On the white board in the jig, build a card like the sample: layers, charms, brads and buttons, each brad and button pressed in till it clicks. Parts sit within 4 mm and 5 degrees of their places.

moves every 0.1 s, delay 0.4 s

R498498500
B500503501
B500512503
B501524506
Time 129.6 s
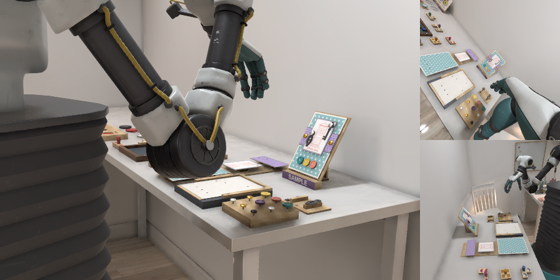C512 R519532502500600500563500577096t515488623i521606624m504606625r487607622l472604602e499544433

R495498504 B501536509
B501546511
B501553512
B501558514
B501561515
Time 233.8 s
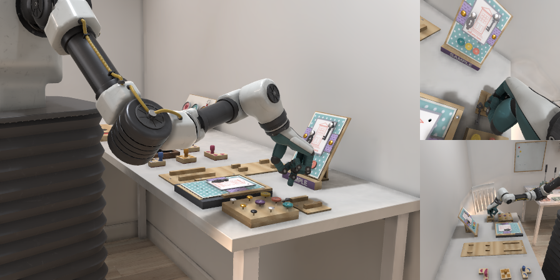C512 R555586529492600497594508532000t521544591i516558627m506544574r490540567l477539559e475545469

Rt499492498
hold
hold
Rt500499500
hold
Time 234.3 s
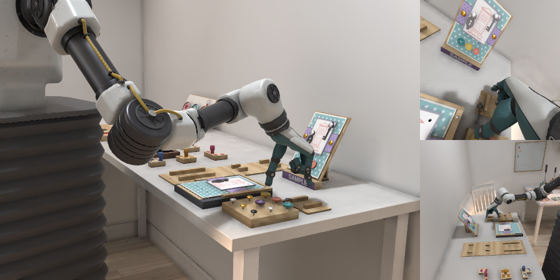C512 R555586529492600497594508532067t515490624i515602625m506544574r490540566l478539559e475545470

hold
hold
R499498500500497500500t500516501i500488500
R499498500500493500500
R498498500501488500500t500514499i500489499
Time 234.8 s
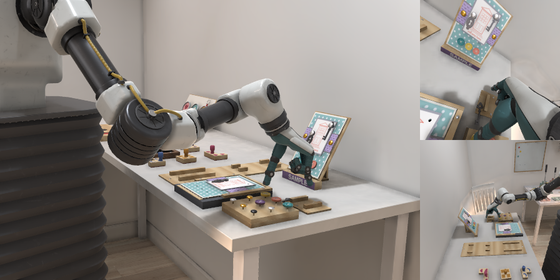C512 R555586529492600497594508532071t515487623i515602625m506544574r490540566l478539559e475545470

R498498500501484500500t500509493i500490487
R498498499501482500500t501511486i501488483
R498498499501481500500t501510485i501490485
R497498500501481499500t501511489i501491493
R497499500501481499500t501512494i501490498
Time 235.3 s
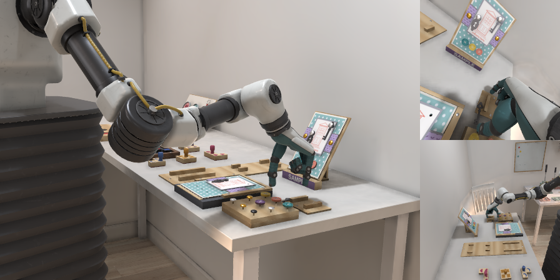C512 R554585529493600497590508544047t515504623i515589625m506544574r490540566l478539559e477540465

R498499499501481500500t501509498i502488500
R498498499501481500500t501510499i501489500
R498498500502481500500i500495500
R497498500502481500500i500496500
R498498499501481500500t500501500i500499499
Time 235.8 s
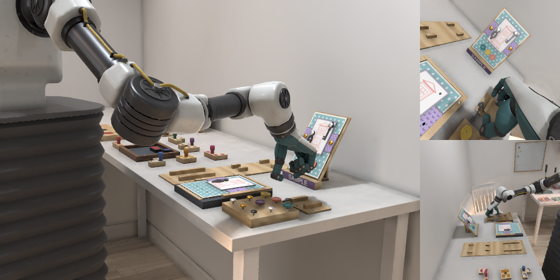C512 R554586529495600496570507571020t517522607i517570608m506544574r490540566l478539559e480531459

R498498499501480500500t500502498i502490496m500500499r500501498l501501499
R498498500501480499500t500499500i500499500m501500500r500501500l501500500
R497498499501481499500t501506498i501494498m500500499r500500499l501500500
R497499499501481500500t502517493i502488494m500500497r500500497l500500498
R497499500501481500500t500502501i500503501m500500501r501500500l500500501
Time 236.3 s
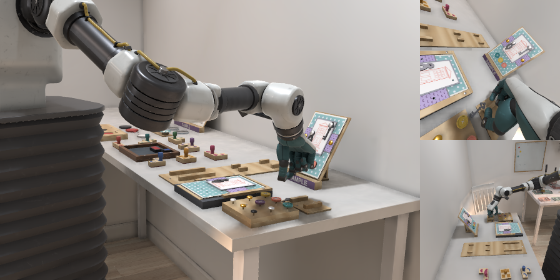C512 R553585528496600496541505591008t517530606i518562608m506543574r490540566l478539559e484527459

R497499500501480500500i498507503r500500501l500500501
R498498499501481499500i498509504
R498499500501481499500i499503501
R499501500500481500500
R499502500500481500500
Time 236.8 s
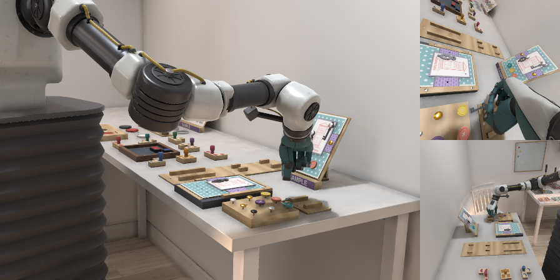C512 R552586528498600498507503600000t518538604i520555605m506543573r490540565l478539559e486529465

R499501500501481500500
R499501500501482499500
R499501500500483499500
R498500500500485500500
R498500500500487500500
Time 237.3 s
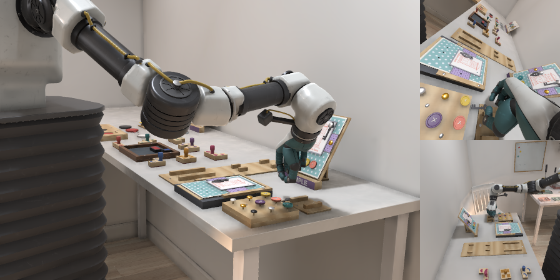C512 R552587527499600499473501596004t518533607i518561608m507543575r490540566l478539560e490534475

R498500500500490500500
R498501500500492500500
R499504500500495500500
R499508500500497500500
R498507500
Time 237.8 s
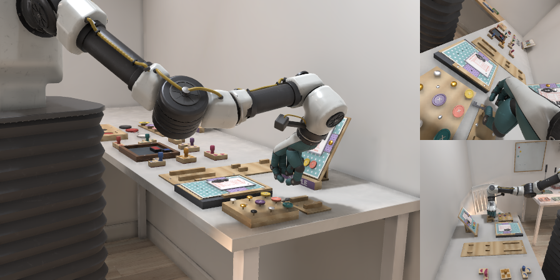C512 R552588527500600500447500585004t518533607i518561608m507543575r490540566l478539560e493536485

R498503500
hold
R499499500
hold
hold
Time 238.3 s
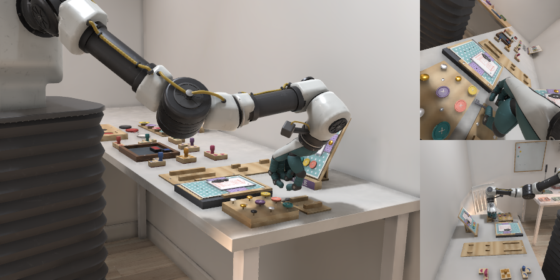C512 R552591527499600500441500581004t518533607i518561608m507543575r490540566l478539560e493537489

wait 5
R498497500
hold
R498498500
hold
hold
R498502500501502500500t500502499i500498499m500500499
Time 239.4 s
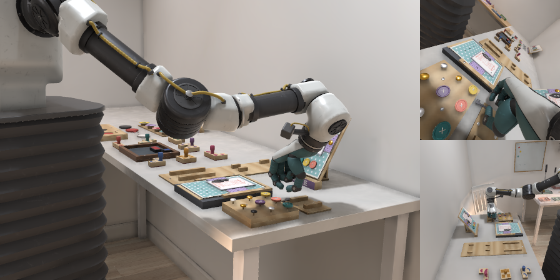C512 R552592527500600500442500581004t518533607i518561608m507543575r490540566l478539560e493537489

R497506500502504501500t501507497i501494497m500500497r500500498l501500498
R497509500502504501500t500503499i500497499m500500499r501500500l501500500
R498510500t501507496i501494497m500500498r500500498l500501498
R498508501t499496502i499502502m500500502r500500501l500500501
R499504501t499497502i499503502
R499501500
hold
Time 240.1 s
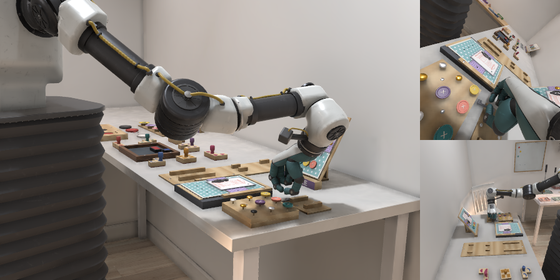C512 R552595527498600502445497584000t518538605i519557606m507543573r490540565l479539559e493538489

hold
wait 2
R499499500
R499500500
R498501500
R498501500
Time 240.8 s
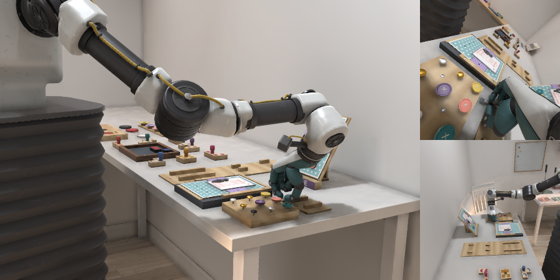C512 R552597527498600502445497584001t517535606i518559608m507543574r490540566l479539560e493538490

hold
R499500500
hold
R498498500t500499500
hold
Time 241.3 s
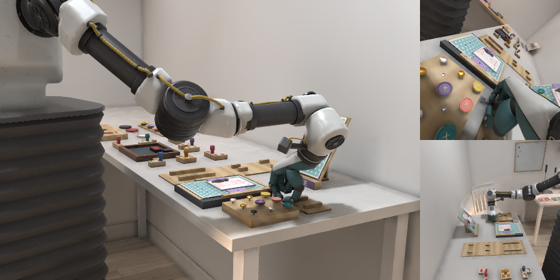C512 R552599527498600502445497584001t517535606i518559608m507543574r490540566l479539560e493538490

hold
hold
hold
hold
Rt500502500i500498500
Rt500504500i500495500
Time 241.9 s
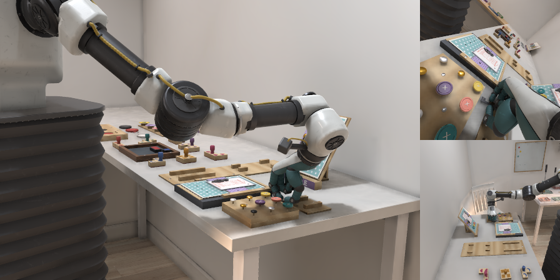C512 R552599527499600502445497584002t517535606i518559608m507543574r490540566l479539560e493538490

hold
R499499500i500495500
Rt500502501i500495500
Rt500497500i500499500
Rt500500499i500498499m500500499r500500499l500500499
Rt501501498i501497498m500500497r500500497l501500497
hold
Rt501503499i501496499m500500497r500500497
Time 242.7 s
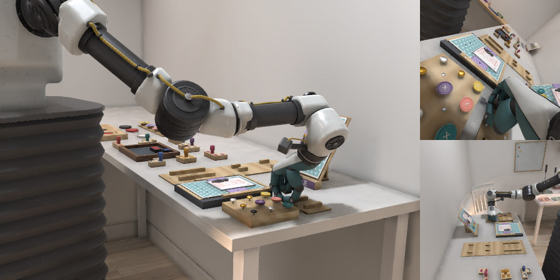C512 R552599527499600502445497584000t517538607i519554608m507543574r490540566l479539560e493538491

R498499500t500503499m500500497r500500497l500500497
Rm500500497
R498499500i500497498m500500497r500500497
Rm500500497l500501498
hold
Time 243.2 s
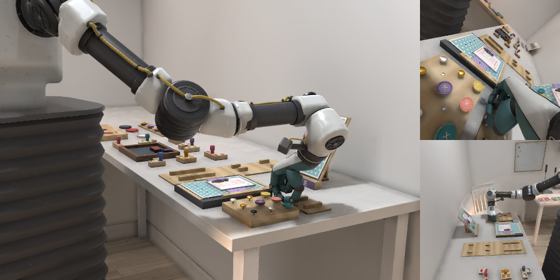C512 R552599527499600502445497584000t518537606i520553608m507543570r490540562l479539556e493538491

Rm500500497r500501498
hold
Rm500501498r500501499l500501499
hold
Rr499502499
R499497500
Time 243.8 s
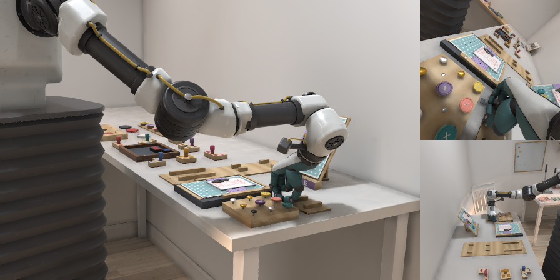C512 R552599527499600502445497584000t517537606i519553608m507544565r490541558l479540553e493538491

R499496500
R498493501
R498490501
R498487501
R498484501
R497483501
R497484501
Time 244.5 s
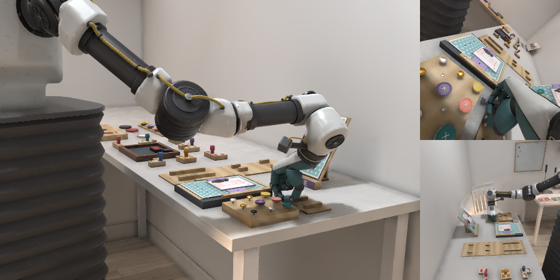C512 R552597528499600502445497584000t517537606i519553608m507545564r490543557l478541552e493538489

R498488500
hold
hold
R498498501
hold
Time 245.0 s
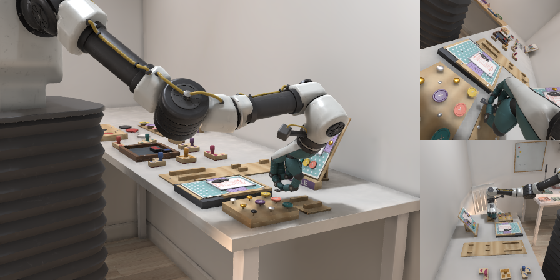C512 R551591528499600502445498584000t517537606i519553608m507545564r490543557l478541552e493536486

hold
R492497504500501500500
R485497509500503499500
R478496512499504499500
R475496514499504500500
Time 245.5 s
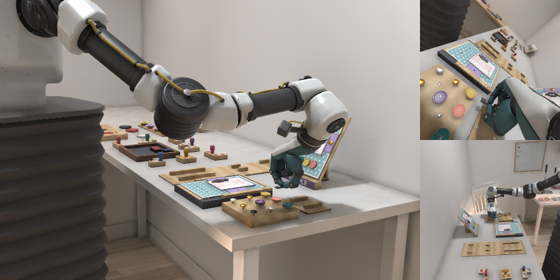C512 R551590528499600502445497584000t517537606i519553608m507545564r490543557l478541552e493536486

R473496516500504500500
R473498516500504500500
R474499515500504500500
R475500515500504500500
R478500513500504499500
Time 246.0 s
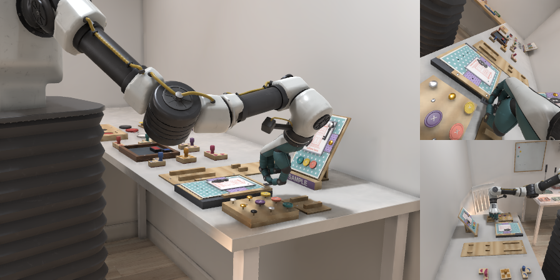C512 R542589533499600501450499587000t517537606i519553608m507545564r490543557l478541552e487538476

R481500511500503500500
R486500509500502500500
R490501507
R495501504500501500500
R498501501
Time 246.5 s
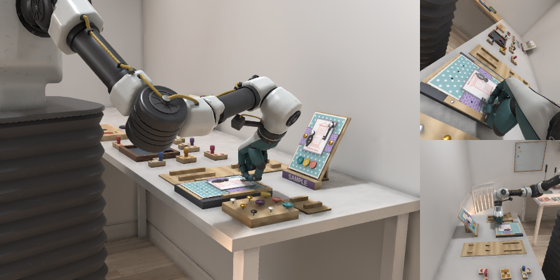C512 R530590540500600501456500590000t517537606i519553608m507545564r490543557l478541552e481540470

R499500500
R499500500
hold
hold
hold
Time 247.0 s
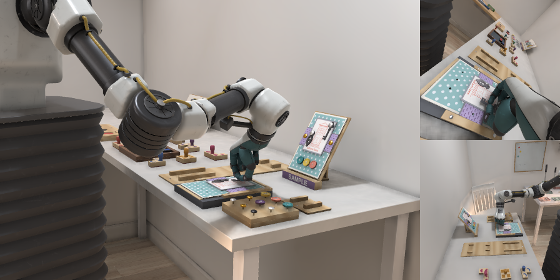C512 R526591542500600501458499591000t517537606i519553608m507545564r490543557l478541552e480541469

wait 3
R500499501
hold
hold
R499498500
hold
R499500500i501497499m500500501
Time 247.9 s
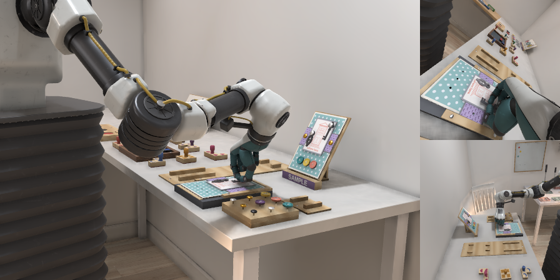C512 R527591543500600501458499591000t517537606i519553608m507545564r490543557l478541552e480541470

R499503501499500500500r500500501l501500501
R500504501t501502499i500498499m500500502r500499502
R500502501m500500502l501499502
R499501501m500499503r500499502
R499501501l500499502
R499500500r500500502
Rm500500501
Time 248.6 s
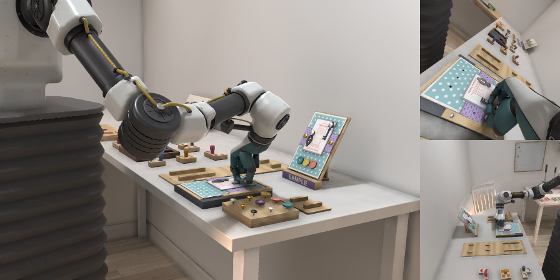C512 R527593543500600500458500591000t518537606i519553608m507544566r490542559l479541553e479543471

Rm500500501r500500501
Rt500501499l501500501
Ri500499499m499500501
hold
hold
hold
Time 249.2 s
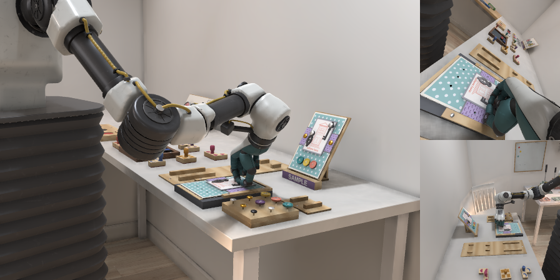C512 R527593543500600500458500591000t518537606i519553608m507543568r490541561l478540555e479543472

hold
R499499501500498500500
hold
R499499501500498499500
R499499500500498499500
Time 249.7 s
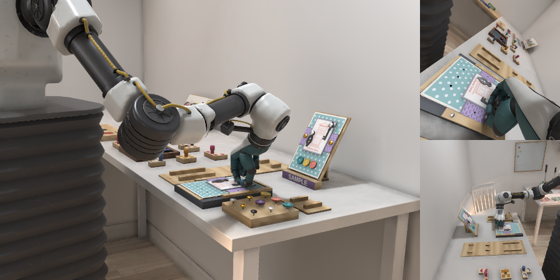C512 R527593543500600500458500591000t518537606i519553608m506543569r490541561l479540556e479543471

R499499500500498500500
R500499500500498500500
R499499501500497500500
R499499501
R499499501500498500500
